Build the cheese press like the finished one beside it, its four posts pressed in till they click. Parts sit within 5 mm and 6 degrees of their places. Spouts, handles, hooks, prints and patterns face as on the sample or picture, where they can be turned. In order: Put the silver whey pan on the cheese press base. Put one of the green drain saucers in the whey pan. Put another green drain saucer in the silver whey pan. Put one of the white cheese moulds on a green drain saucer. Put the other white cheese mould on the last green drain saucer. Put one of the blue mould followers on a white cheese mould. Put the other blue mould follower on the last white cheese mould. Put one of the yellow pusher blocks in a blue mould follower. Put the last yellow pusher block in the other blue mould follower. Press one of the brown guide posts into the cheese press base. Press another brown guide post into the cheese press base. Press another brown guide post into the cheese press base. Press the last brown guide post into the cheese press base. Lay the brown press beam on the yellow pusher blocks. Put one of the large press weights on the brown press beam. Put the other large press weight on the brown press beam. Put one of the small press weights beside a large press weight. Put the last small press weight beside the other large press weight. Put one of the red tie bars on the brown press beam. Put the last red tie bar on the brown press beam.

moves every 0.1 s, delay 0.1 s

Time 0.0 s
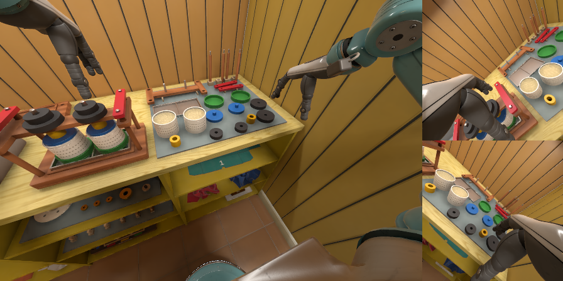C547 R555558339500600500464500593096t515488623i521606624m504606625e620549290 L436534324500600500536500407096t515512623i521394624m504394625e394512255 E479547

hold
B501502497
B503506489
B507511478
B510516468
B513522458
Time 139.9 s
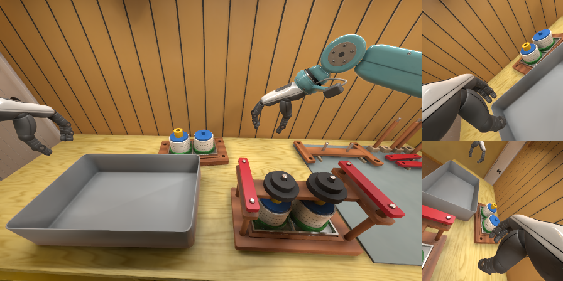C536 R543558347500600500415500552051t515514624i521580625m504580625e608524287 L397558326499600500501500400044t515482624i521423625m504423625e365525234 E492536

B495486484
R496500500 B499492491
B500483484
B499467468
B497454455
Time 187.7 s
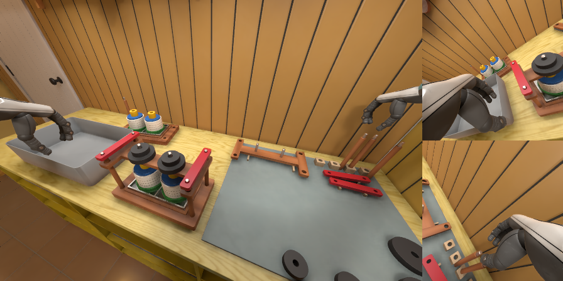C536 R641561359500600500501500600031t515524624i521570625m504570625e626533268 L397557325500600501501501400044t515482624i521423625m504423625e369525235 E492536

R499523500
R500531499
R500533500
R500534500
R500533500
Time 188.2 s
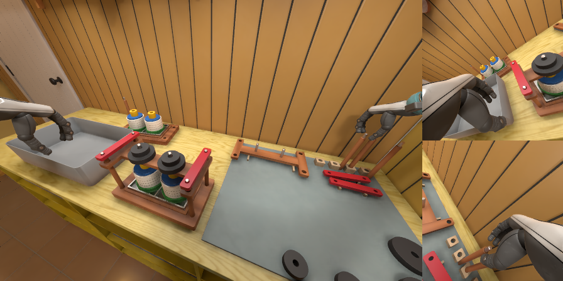C536 R641573359500600500501500600031t515524624i521570625m504570625e628537266 L397557325500600501501501400044t515482624i521423625m504423625e369525235 E492536

R500531500
R500528500t500503500i500498500m500498500
R499522500t500506500i500496500m500496500
R499516500i500496500m500496500
R500509500t500505500i500496500m500496500
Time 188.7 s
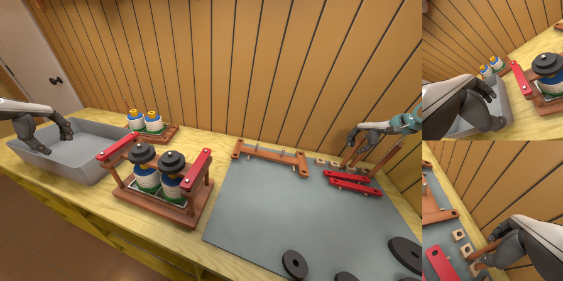C536 R640589359500600500501500600027t515526624i521568625m504568625e629541265 L397557325500600501501501400044t515482624i521423625m504423625e369525235 E492536

Rt500504500i500496500m500496500
Rt500504500i500496500m500496500
Rt500504500i500496500m500496500
Rt500504500i500496500m500496500
Rt500504500i500495500m500495500
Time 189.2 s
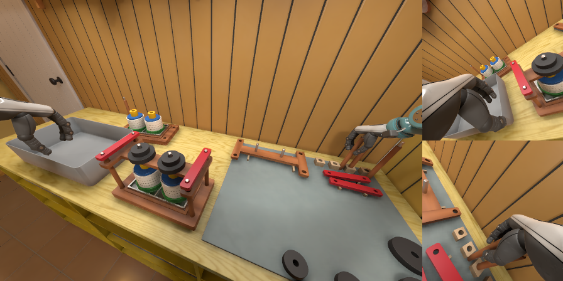C536 R640591359500600500501500600014t515533624i521562625m504562625e629542265 L397557325500600501501501400044t515482624i521423625m504423625e369525235 E492536

Ri500495500m500498500
Rt500500499i500495500m500501500
Rt500504498i500499499m500499499
Rt500508498i500498499m500497499
Rt500506499i500499499m500498500
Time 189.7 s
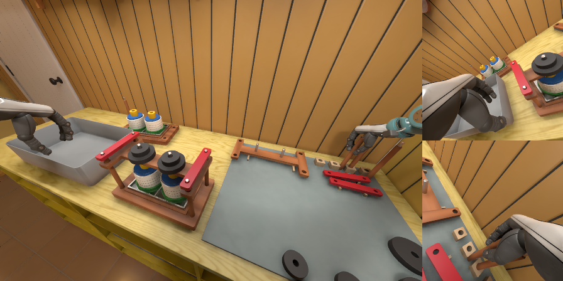C536 R640591359500600500501500600010t515534624i521557626m504560625e629542265 L397557325500600501501501400044t515482624i521423625m504423625e369525235 E492536

hold
Rt500505499i499497499m500498499
hold
hold
R500494500
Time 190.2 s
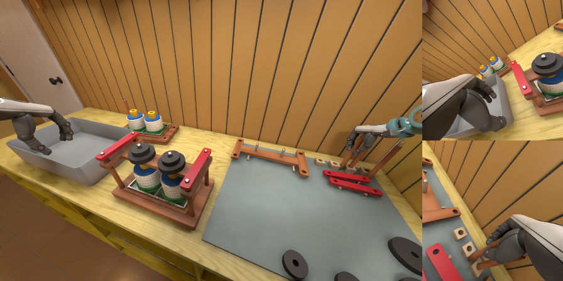C536 R640591359500600500501500600009t515535625i521558625m504560625e629542265 L397557325500600501501501400044t515482624i521423625m504423625e369525235 E492536

R500486500
R499477500
R495471500e500491501
R481471498e502492496
R465476496500499500500e503496493
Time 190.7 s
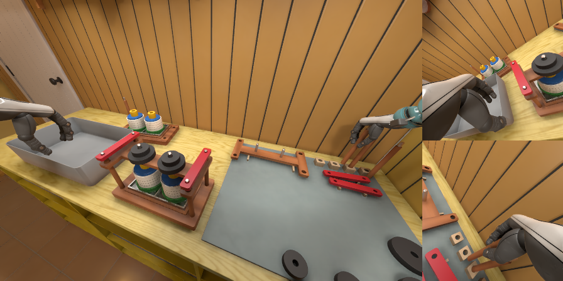C536 R639581359500600500501500600009t515535625i521558625m504560625e628540265 L397558326500600501501501400044t515482624i521423625m504423625e369525235 E492536

R455485494e503499494
R450490494499499500500t500506498m501497499e502499496
R448493494500498500500t500507498i500496499e500498500
R448494494e498497502
R448493494500498501500e496495505
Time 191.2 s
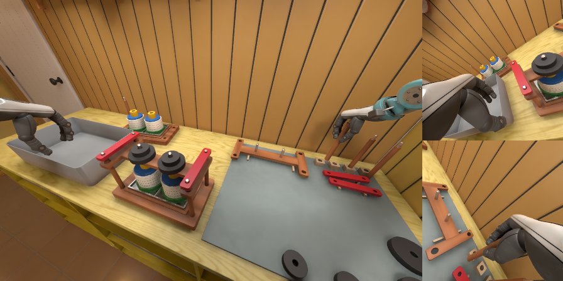C536 R614574356501600500498500600008t515536625i521558625m504560625e629539262 L397558326500600501501501400044t515482624i521423625m504423625e369525236 E492536

R449493494e495494509
R449493494e493491513
R449494494499499500500
R450493494499498500500
R453494495
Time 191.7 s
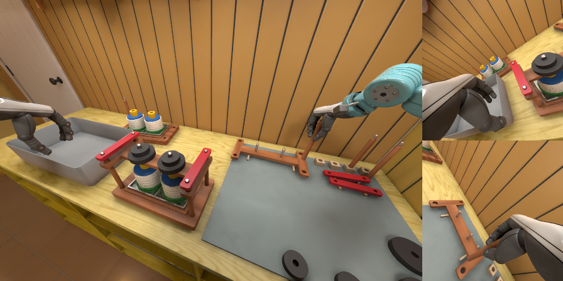C536 R586570353501600500496500600008t515536625i521558625m504560625e627534267 L397557325500600501501501400044t515482624i521423625m504423625e369525235 E492536

R462495496500499501500
R474497497500499501500
R487498498
Rt500504499i500498499
hold
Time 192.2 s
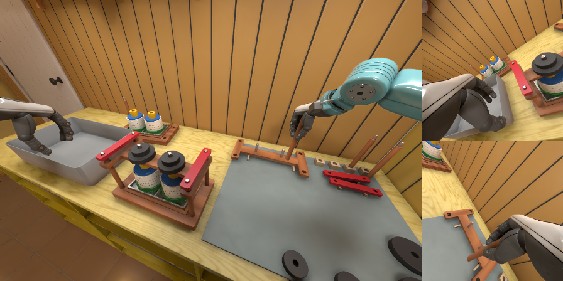C536 R572568351500600500495500600008t515536625i521558625m504560625e623531274 L397557325500600501501501400044t515482624i521423625m504423625e369525235 E492536

hold
B502503502
B508512507
B515524515
B521536522
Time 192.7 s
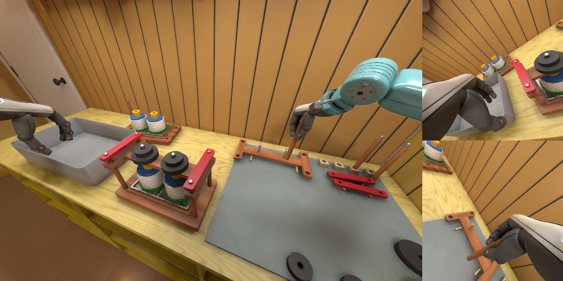C536 R572568351499600500495500600009t515535625i521558625m504560625e623531273 L396557325499600501501501400044t515482624i521423625m504423625e370525236 E492536

B526544527
B530549530
B530550531
B528547530
R500500499 B525541526
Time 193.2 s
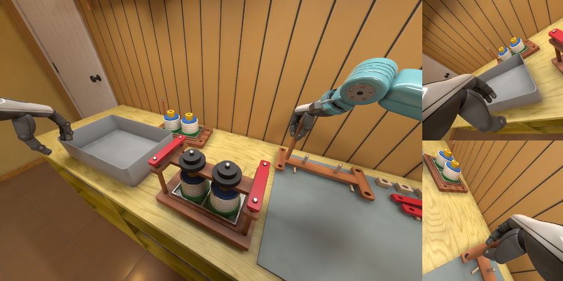C536 R572568351500600499495501600009t515535625i521558625m504560625e627531270 L397558325500600500501500400044t515482624i521423625m504423625e372525235 E492536

B520532521
B513521514
B505510506
B505506504
B512512509
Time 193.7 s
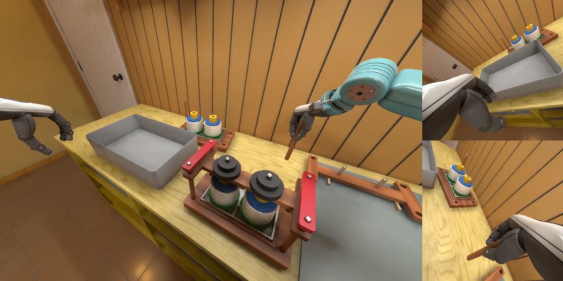C536 R572568351500600499495501600009t515535625i521558625m504560625e623531273 L397558325500600500501501400044t515482624i521423625m504423625e369525235 E492536

B522524517
B530535524
B535542529
B538544531
B538544530
